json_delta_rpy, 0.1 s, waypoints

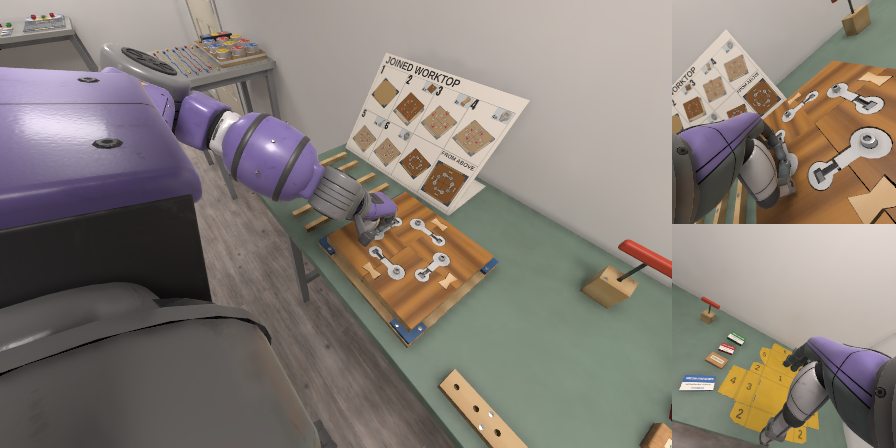R 277 -417 408, 0 0 -100, 98 -17 0, 93, tips 15 -7 124, 21 100 125, 4 101 125, -12 101 122. L 417 309 39, 8 8 -99, -100 1 -8, 1, tips 18 -34 106, 19 -57 109, 7 -44 67, -10 -41 59. Base. Head 53 49. Camera 114 62 505, 39 52 -76, 80 -60 0

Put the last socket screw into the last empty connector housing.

{"right": {"position": {"x": 6.3, "y": 5.8, "z": 5.0}, "rotation": {"roll": -0.2, "pitch": -0.5, "yaw": 0.7}, "grip": 0.82, "thumb": {"thumb_x": -0.1, "thumb_y": 8.3, "thumb_z": -0.1}, "index": {"index_x": 0.1, "index_y": -8.2, "index_z": -0.2}, "middle": {"middle_x": 0.0, "middle_y": -8.4, "middle_z": 0.0}, "ring": {"ring_x": 0.0, "ring_y": -8.3, "ring_z": 0.0}}, "left": {"position": {"x": 0.0, "y": 0.1, "z": -0.9}, "grip": 0.03, "thumb": {"thumb_x": -0.7, "thumb_y": 1.0, "thumb_z": 0.1}, "index": {"index_x": 0.1, "index_y": -0.7, "index_z": -0.4}, "middle": {"middle_x": 0.0, "middle_y": 0.0, "middle_z": -0.1}, "ring": {"ring_x": 0.0, "ring_y": 0.0, "ring_z": 0.7}}, "base": {"forward": 0.1, "left": 0.2, "turn_left": 0.0}, "head": {"pan": -0.1, "tilt": 0.0}}
